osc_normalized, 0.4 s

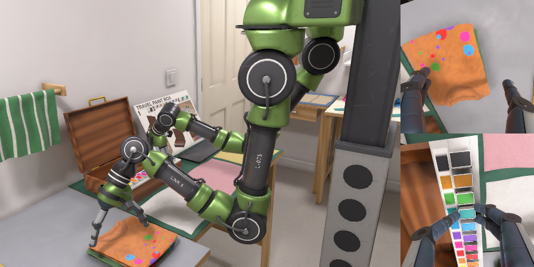R 617 0 87, 0 0 -100, -100 2 0, 25, tips 0 -21 145, 12 21 146, -12 20 146. L 417 400 99, 0 0 -100, 34 94 0, 126, tips 0 75 145, 12 -74 147, -12 -74 147. Base. Camera -168 873 640, 52 -78 -34, -84 -54 -2

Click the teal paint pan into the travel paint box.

[0.000, 0.000, 0.000, 0.000, 0.000, 0.000, 0.50, 0.000, -0.051, 0.008, 0.000, 0.049, 0.007, 0.000, 0.043, 0.006, 0.000, 0.000, 0.000, 0.000, 0.000, 0.000, -1.00, 0.000, 0.000, 0.000, 0.000, 0.000, 0.000, 0.000, 0.000, 0.000, 0.000, 0.000, 0.000]
